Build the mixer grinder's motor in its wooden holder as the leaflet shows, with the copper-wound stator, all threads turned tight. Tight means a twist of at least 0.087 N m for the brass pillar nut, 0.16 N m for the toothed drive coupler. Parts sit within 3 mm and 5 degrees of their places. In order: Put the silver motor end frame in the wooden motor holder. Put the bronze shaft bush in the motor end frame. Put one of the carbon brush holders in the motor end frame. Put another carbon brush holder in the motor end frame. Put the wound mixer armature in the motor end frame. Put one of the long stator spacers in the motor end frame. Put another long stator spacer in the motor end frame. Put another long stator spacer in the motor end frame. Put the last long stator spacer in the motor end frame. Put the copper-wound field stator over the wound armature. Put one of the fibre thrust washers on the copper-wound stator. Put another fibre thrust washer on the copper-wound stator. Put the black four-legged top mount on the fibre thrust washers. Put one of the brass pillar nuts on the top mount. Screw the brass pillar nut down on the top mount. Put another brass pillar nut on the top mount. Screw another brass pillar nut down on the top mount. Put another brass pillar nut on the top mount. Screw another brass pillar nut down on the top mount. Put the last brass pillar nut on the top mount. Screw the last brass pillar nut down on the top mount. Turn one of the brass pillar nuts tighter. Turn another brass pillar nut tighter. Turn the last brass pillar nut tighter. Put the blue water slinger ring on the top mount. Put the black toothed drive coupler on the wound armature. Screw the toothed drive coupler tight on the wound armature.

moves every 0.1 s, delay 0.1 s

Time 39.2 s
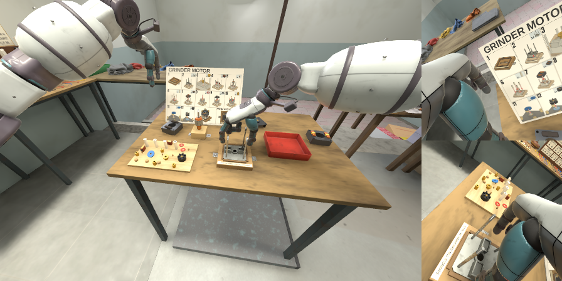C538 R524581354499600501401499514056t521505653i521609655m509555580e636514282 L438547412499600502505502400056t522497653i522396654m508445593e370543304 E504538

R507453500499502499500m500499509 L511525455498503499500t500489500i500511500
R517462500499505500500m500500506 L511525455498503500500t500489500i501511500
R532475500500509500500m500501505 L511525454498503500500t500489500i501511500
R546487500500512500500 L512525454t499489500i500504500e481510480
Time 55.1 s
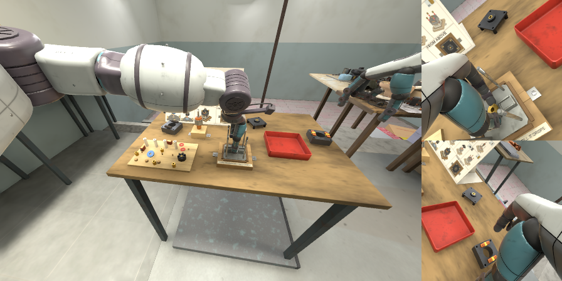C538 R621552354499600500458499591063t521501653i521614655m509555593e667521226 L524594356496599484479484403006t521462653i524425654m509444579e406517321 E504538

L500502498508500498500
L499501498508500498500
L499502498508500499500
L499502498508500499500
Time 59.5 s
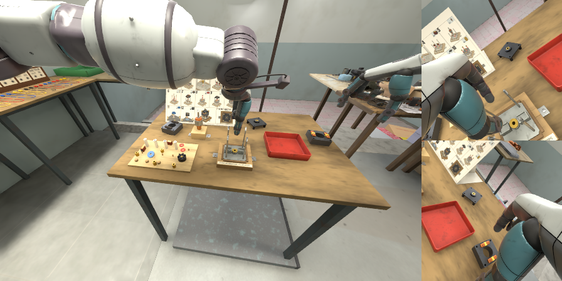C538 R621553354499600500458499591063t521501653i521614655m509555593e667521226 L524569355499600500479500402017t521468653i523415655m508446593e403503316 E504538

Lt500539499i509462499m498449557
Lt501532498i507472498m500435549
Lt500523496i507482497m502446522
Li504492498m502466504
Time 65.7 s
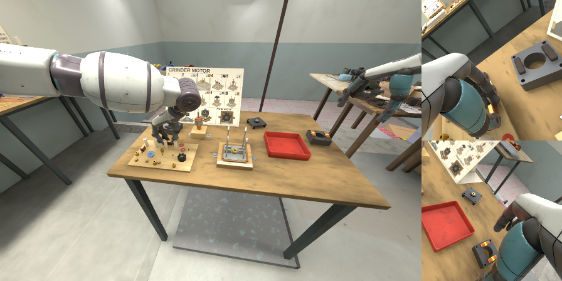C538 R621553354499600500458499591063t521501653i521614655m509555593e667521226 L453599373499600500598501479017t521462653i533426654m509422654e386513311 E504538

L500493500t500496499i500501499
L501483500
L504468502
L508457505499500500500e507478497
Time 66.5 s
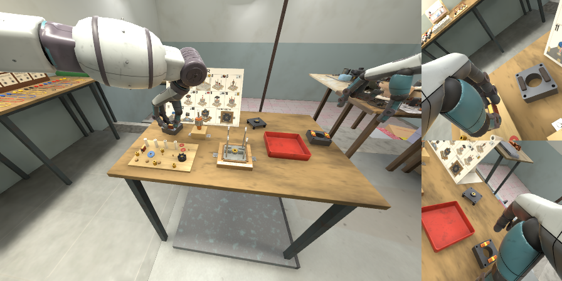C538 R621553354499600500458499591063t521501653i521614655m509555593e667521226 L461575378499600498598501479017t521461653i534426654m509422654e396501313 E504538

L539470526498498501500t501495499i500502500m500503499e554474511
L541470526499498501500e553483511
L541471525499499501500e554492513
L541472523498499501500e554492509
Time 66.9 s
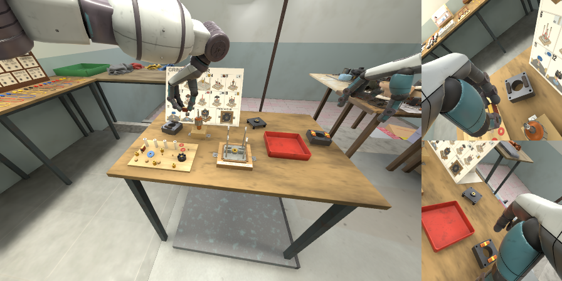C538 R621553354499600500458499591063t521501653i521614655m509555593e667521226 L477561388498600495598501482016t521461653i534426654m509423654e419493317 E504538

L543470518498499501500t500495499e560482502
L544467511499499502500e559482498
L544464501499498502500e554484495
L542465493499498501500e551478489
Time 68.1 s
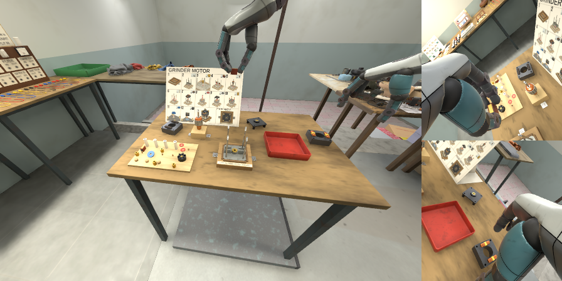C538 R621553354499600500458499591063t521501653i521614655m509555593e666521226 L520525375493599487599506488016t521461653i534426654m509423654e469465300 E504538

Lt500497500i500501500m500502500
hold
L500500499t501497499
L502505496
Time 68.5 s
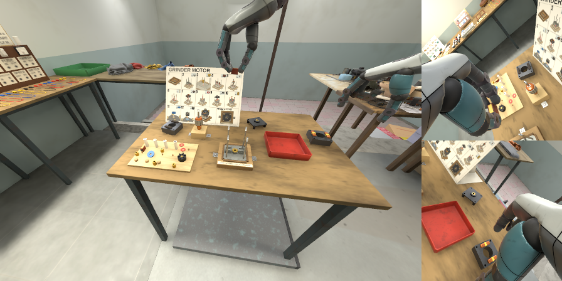C538 R621553354499600500458499591063t521501653i521614655m509555593e667521226 L520525375493599486599506488016t521461654i534426655m509423655e469465300 E504538

L504512493499500500500
L507524488e494507508
L510533483498499501500e493513513
L512540479497498501500e495517515
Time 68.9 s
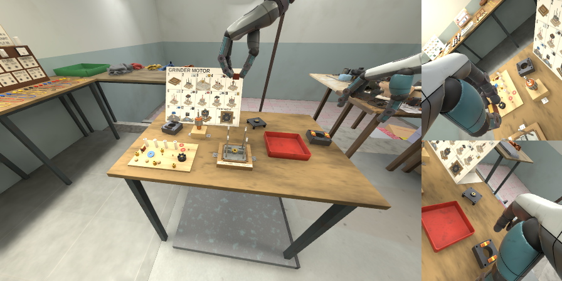C538 R621553354499600500458499591063t521501653i521614655m509555593e667521226 L522532371493599485599506488016t522461653i534426655m509423655e467468303 E504538

L514543477497498501500e499519515
L515544476497498501500t500496499i499503499m500503499e501521515
L514543476497498502500e502524516
L512545479497498501500e502528518
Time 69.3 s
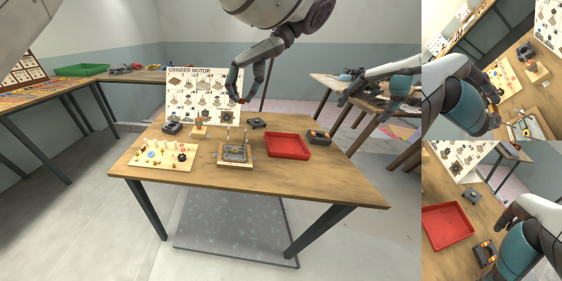C538 R621553354499600500458499591063t521501653i521614655m509555593e667521226 L528550361491598482599508491016t522461653i534426655m509423655e467476309 E504538

L510547483497498501500i500502499e501532519
L506549490e498536521
L503550496e495543524
L500549499499499500500e493544522
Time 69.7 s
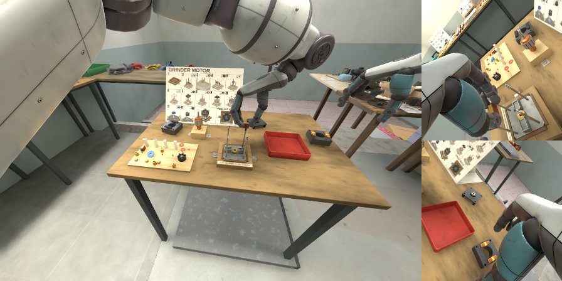C538 R621553354499600500458499591063t521501653i521614655m509555593e667521226 L531570355490597479599509493016t522461653i534427654m509423655e467491317 E504538

L499545500e496540518
L500533500e496530512
L501520499e497519507
L500509499e499508503
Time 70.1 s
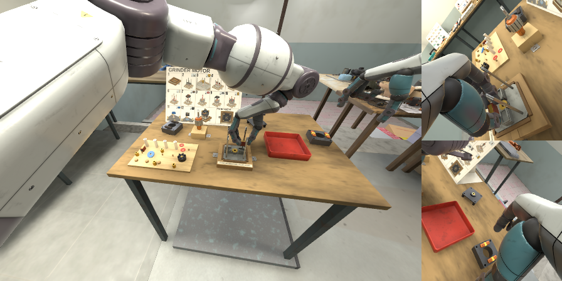C538 R621553354499600500458499591063t521501653i521614655m509555593e667521226 L531587354490597478599509493016t522461653i534427654m509423655e465505323 E504538

hold
hold
hold
L500502501500501500500
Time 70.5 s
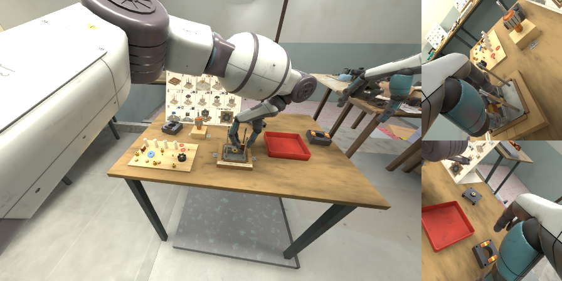C538 R621553354499600500458499591063t521501653i521614655m509555593e667521226 L531588354490597478599509493016t522461653i534427654m509423655e465505323 E504538

L500504500
L499506500500501500500
L499505500
hold
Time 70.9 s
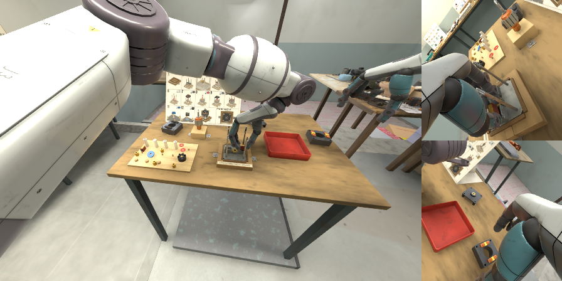C538 R621553354499600500458499591063t521501653i521614655m509555593e667521226 L531590354489597478599509492016t522461653i534427654m509423655e465506323 E504538

L501501500
L503500502
L504501502501500500500
L502501500506501498500
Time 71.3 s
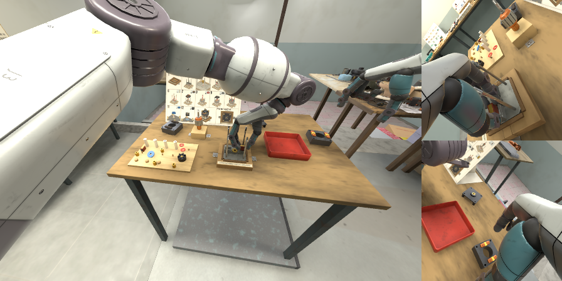C538 R621553354499600500458499591063t521501653i521614655m509555593e667521226 L532591355489597478599509492016t521461653i534427654m509423655e466507323 E504538

L500501497511502497500e492484496
L499500496513502496500i499502500
L499501495513502496500t501496499m500504498
L499501497508501497500
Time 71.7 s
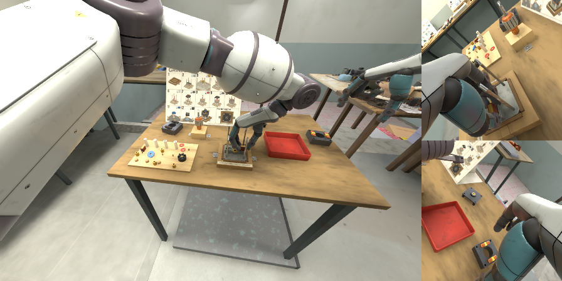C538 R621553354499600500458499591063t521501653i521614655m509555593e667521226 L532591354494600496599506490016t521461653i534427655m509423655e462501322 E504538

L500501499t501497500
L501500500500500500500t500496499
L501500500t500497499m500503499
Li500501500m500502500
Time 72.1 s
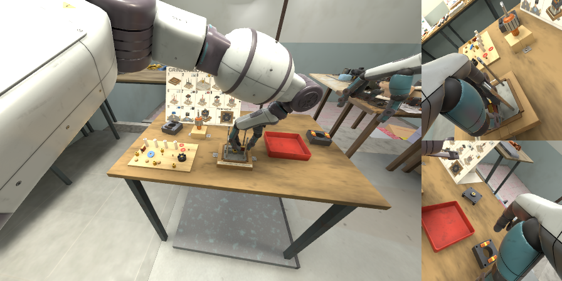C538 R621553354499600500458499591063t521501653i521614655m509555593e667521226 L532591354495600498599505490016t521461653i534427655m509423654e461500322 E504538

Lt500499500m500501500
Lt500501500i500499500m500500499
Lm500500499
Lt500501500i500499500m500499500
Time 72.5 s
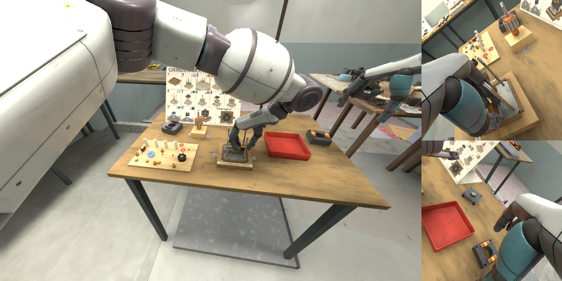C538 R621553354499600500458499591063t521501653i521614655m509555593e667521226 L532591354495600498599505490018t521462653i534426655m509422654e461500322 E504538

Lt500502500i500498500m500499500
Lt500503500i500496500m500497500
Lt500505501i499492500m500494500
Lt500503500i499491499m500493500
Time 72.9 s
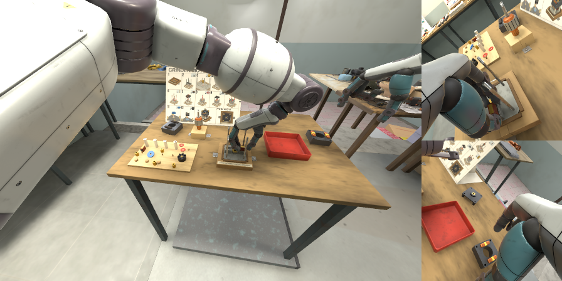C538 R621553354499600500458499591063t521501653i521614655m509555593e667521226 L532591354495600498599505490024t521465653i534422655m509419654e461500322 E504538

Li500495500m500497500
Lt501501500m500501500
hold
Li500501500
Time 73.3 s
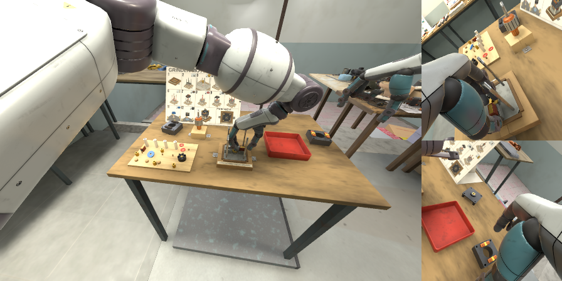C538 R621553354499600500458499591063t521501653i521614655m509555593e667521226 L532591354495600498599505490030t521467653i534417655m509417654e461500322 E504538

hold
hold
L500493500e501493497
L500484500
L500469500
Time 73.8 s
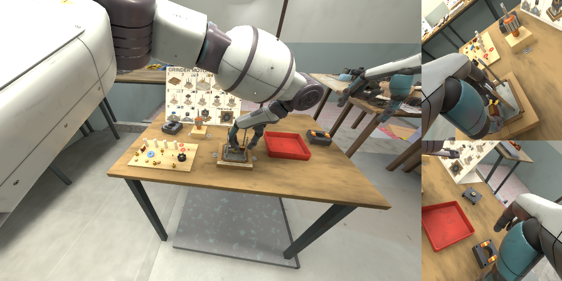C538 R621553354499600500458499591063t521501653i521614655m509555593e667521226 L532588354495600498599505490030t522467653i534417655m509417654e461497321 E504538

L500457500t500498500i500502500m500501500
L499450500t500495500i500505500m500505500e495474489
L497451500t500495500e494475489
L488463501t500497500i500501500m500501500e486479491
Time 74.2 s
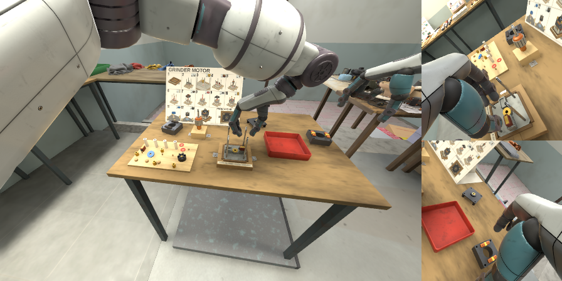C538 R621553354499600500458499591063t521501653i521614655m509555593e667521226 L531569354495600498599505490022t522463653i534421655m509421654e459488317 E504538

L475478502i500501500m500501500
L461495503500500500500t500498500i500501500
L451504504t500495498i500504499m500503499
L446510504500499499500t500499500i500501500m500501500e451498498
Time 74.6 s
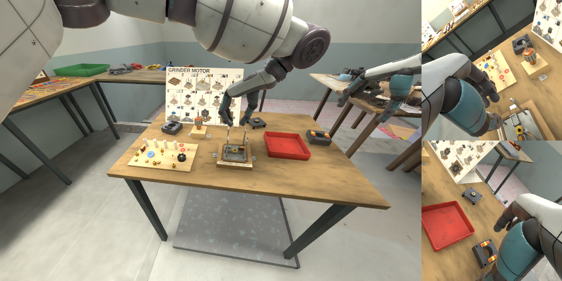C538 R621553354499600500458499591063t521501653i521614655m509555593e667521226 L517564355495600499599505490018t522461653i534423654m509422654e444484316 E504538

L446510504
L446510504
L447510504500499500500e452502493
L446510504501499500500e453502491
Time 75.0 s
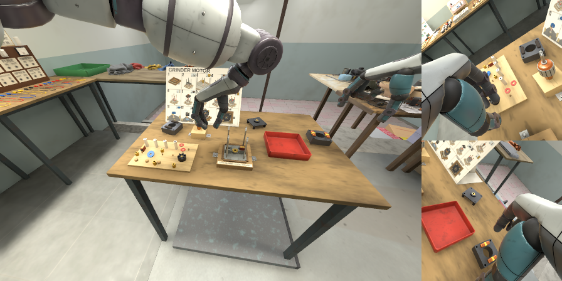C538 R621553354499600500458499591063t521501653i521614655m509555593e667521226 L494569357497600499600503491018t522461653i534423655m509422654e423484314 E504538

L446509503e452503489
L446510503500499499500e453504487
L446510504
L446510504
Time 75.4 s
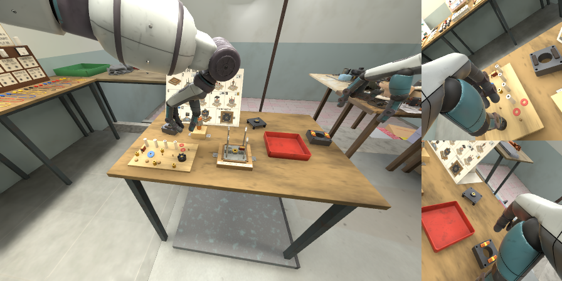C538 R621553354499600500458499591063t521501653i521614655m509555593e667521226 L471573358498600499600502492018t522461653i534423655m509422654e403486308 E504538

L446510504501500500500
L446510504e457509481
L446510504501499500500e459508479
L447510503e456518480
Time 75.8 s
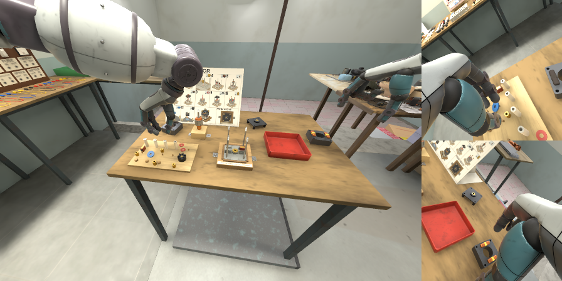C538 R621553354499600500458499591063t521501653i521614655m509555593e667521226 L448577360499600500600501493018t522461653i534423655m509422654e384491300 E504538

L448511503500499499500e455528481
L454518503
L464523503
L481522502501500501500
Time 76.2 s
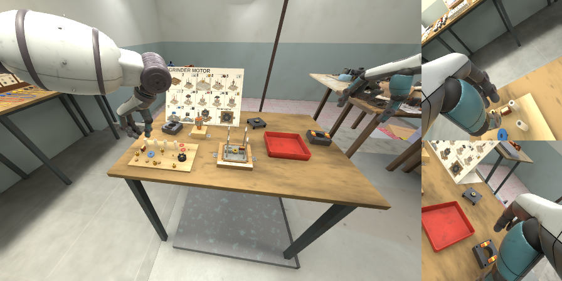C538 R621553354499600500458499591063t521501653i521614655m509555593e667521226 L429584361500600500600500494018t522461653i534423655m509422654e369501293 E504538

L494517501
L500510500
L500504500
hold
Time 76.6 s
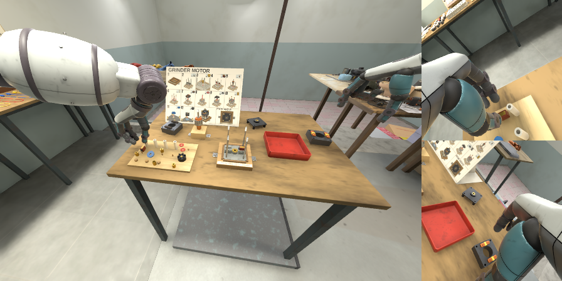C538 R621553354499600500458499591063t521501653i521614655m509555593e667521226 L427589362499600501600501493018t522461653i534423655m509422654e367503294 E504538

hold
L500505500
L500512501
L500518502e503505505
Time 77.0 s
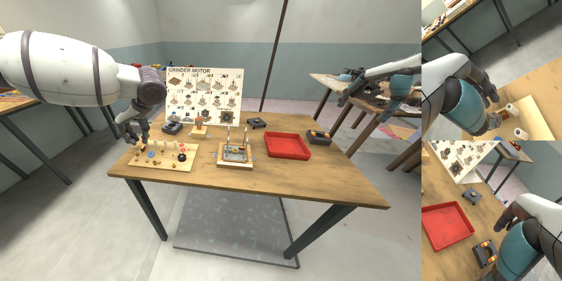C538 R621553354499600500458499591063t521501653i521614655m509555593e667521226 L427591362499600501600501493018t522461653i534423655m509422654e368505294 E504538

L500521502e504506506
L501518501e503506505
L500512500e501506503
L500506500e500502501
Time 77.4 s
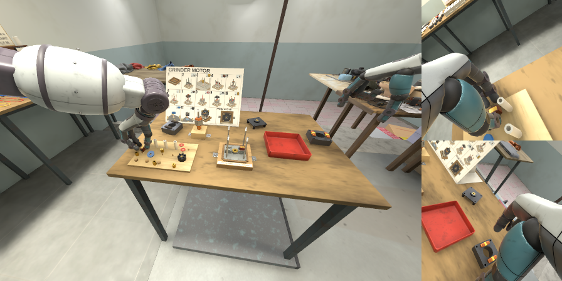C538 R621553354499600500458499591063t521501653i521614655m509555593e667521226 L427598362499600501600501493018t522461653i534423655m509422654e369507296 E504538

hold
hold
Lt500498500i500502500m500501500
Lt500495500i500505500m500505500
Lt500495500i500505500
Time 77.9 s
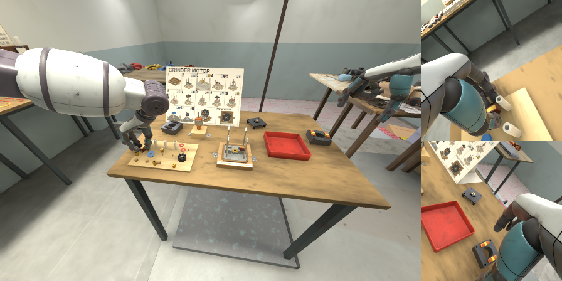C538 R621553354499600500458499591063t521501653i521614655m509555593e667521226 L427599362499600501600501493017t522461653i534423655m509423654e369507296 E504538

Lt500495500i500505500m500505500
Lt499500500i500506500m500505500
Lt500497498i500502499m500501499
L500500500499500500500t500493498i499502499m499502499
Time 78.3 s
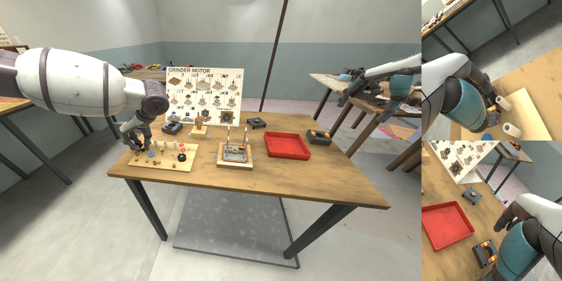C538 R621553354499600500458499591063t521501653i521614655m509555593e667521226 L427599363499600501600501493010t521459654i534429655m509428655e369507296 E504538

Li499500499m499500499
Lt501492498i499502499m500503499
Li500504499m500503499
hold
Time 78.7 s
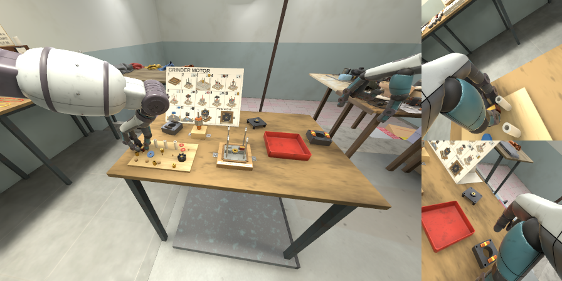C538 R621553354499600500458499591063t521501653i521614655m509555593e667521226 L427599362499600500600501493009t522456653i533427655m509427655e369507296 E504538

hold
L500493500500501500500
L500483500500503500500
L502467500500509500500e490495489
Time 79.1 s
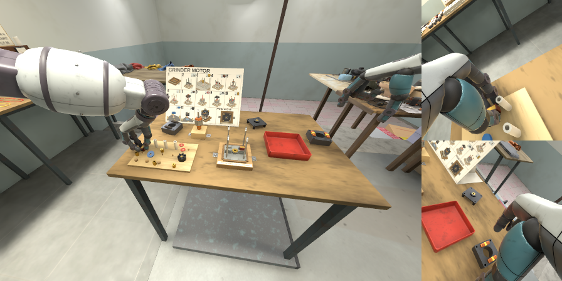C538 R621553354499600500458499591063t521501653i521614655m509555593e667521226 L427597362499600500600501492009t522457653i534428655m509427655e368506295 E504538

L506456500500516500500e486495485
L516453499500523500500
L529459499500528500500
L542474500500533500500e501496499
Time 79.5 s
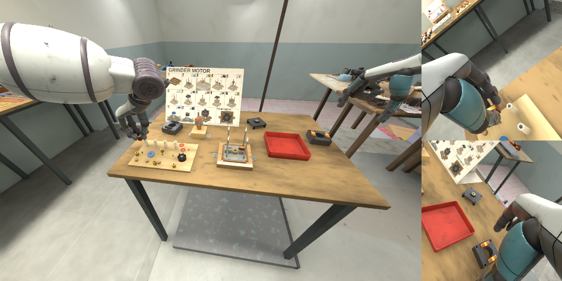C538 R621553354499600500458499591063t521501653i521614655m509555593e667521226 L432580362499600500594501466009t522457653i534428655m509427655e365502290 E504538

L550491501500536499500e502506505
L550504502500538499500e502511507
L548510502500538499500e500521509
L547512503500538499500e497523508
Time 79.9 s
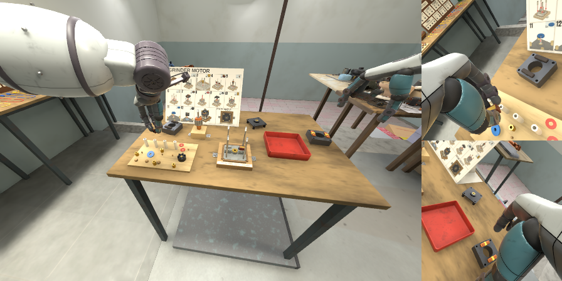C538 R621553354499600500458499591063t521501653i521614655m509555593e667521226 L452576363498600500564501423009t522457653i534428655m509427655e366506294 E504538

L545513506501539498500e499519506
L545512509501539498500e501511505
L544513511500538498500e504510507
L544513514500538498500e507513510
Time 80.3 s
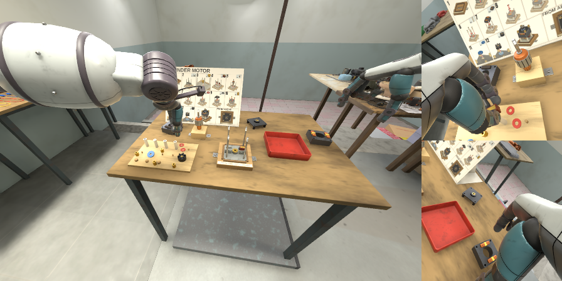C538 R621553354499600500458499591063t521501653i521614655m509555593e667521226 L471581366498600500514500401009t522457653i534428655m509427655e368511298 E504538

L544513518500538498500e509513512
L545514522500538498500e514514516
L546514525500538498500e520515520
L546515527500535497500e528515524
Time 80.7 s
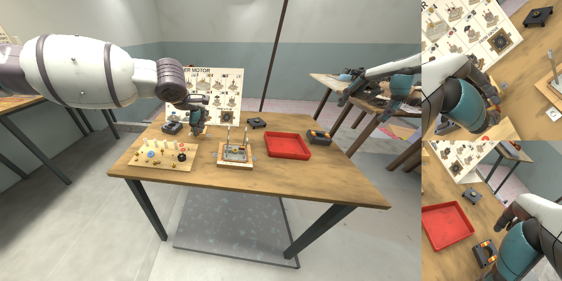C538 R621553354499600500458499591063t521501653i521614655m509555593e667521226 L490586373497600500459499409009t522457653i534428655m509427655e376516305 E504538

L545516528500531497500e531517525
L538523523500525498500e529522523
L527530517500519498500e523523518
L514528509500512498500
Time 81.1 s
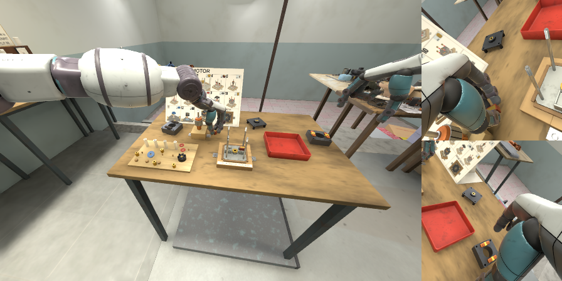C538 R621553354499600500458499591063t521501653i521614655m509555593e667521226 L507594383498600500425498434009t522457653i534428655m509427655e388523314 E504538

L505521504t500496499i499503499
L500512500500501499500t500499500i500501500m500501500
Lt500501500i500499500m500499500
hold
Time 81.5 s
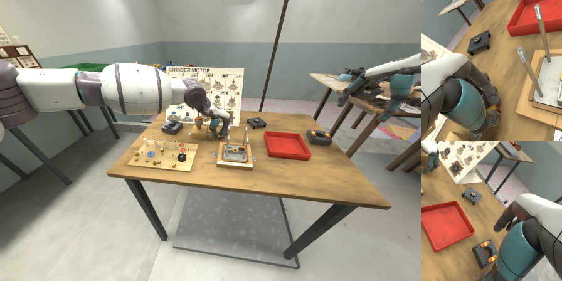C538 R621553354499600500458499591063t521501653i521614655m509555593e667521226 L510601385499600500420499440010t522458653i534428655m509427655e389527316 E504538

Lt500501500i500499500m500499500
Li500499500m500499500
Lt500503500i500497500m500497500
Lt500506500i500492500m500493500
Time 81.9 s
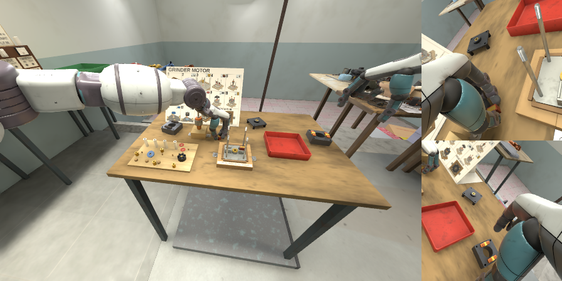C538 R621553354499600500458499591063t521501653i521614655m509555593e667521226 L510601385500600500420500440012t521459653i534426655m509425655e389527316 E504538

Lt500510500i500490500m500491500
Lt500510500i500489500m500490500
hold
Li499497500
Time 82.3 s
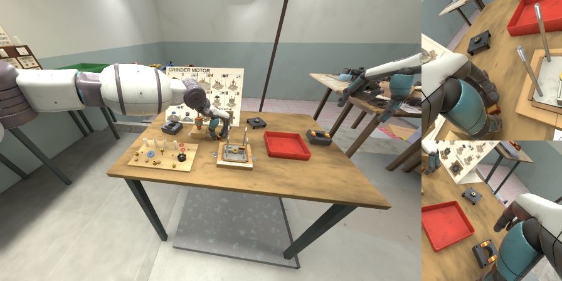C538 R621553354499600500458499591063t521501653i521614655m509555593e667521226 L510601385500600500420500440033t521469653i534415655m509415655e389527316 E504538

hold
hold
L501500500500498500500
L500500500500487500500e500500500
L500500500500475500500
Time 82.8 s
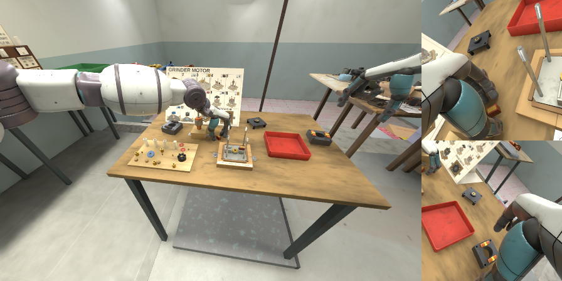C538 R621553354499600500458499591063t521501653i521614655m509555593e667521226 L510601385500600500422500437037t521471653i533413655m509413655e389527316 E504538

L500500499501469500500
L501499499501465501500
L501500500500461501500e521493509
L500500501500458501500
